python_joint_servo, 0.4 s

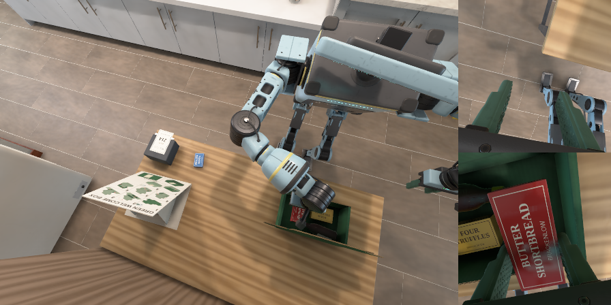R joints 129 20 -96 85 -82 88 -116, 552 -74 924, 0 0 -100, 1 -100 0, 49. L joints 143 70 -98 128 -75 95 -122, 389 306 974, 0 -1 -100, -1 -100 1, 50. Torso joints 360. Base. Camera 699 -256 1771, -32 -16 -94, -27 96 -7
right.servo_j([2.256, 0.350, -1.672, 1.484, -1.424, 1.536, -2.023])
right.gripper.move(0.049)
left.servo_j([2.499, 1.220, -1.706, 2.241, -1.314, 1.662, -2.125])
left.gripper.move(0.050)
torso.move(0.360)
base.move(0.000, 0.000, 0.000)

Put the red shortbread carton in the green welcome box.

right.servo_j([2.187, 0.334, -1.699, 1.436, -1.477, 1.483, -2.053])
right.gripper.move(0.040)
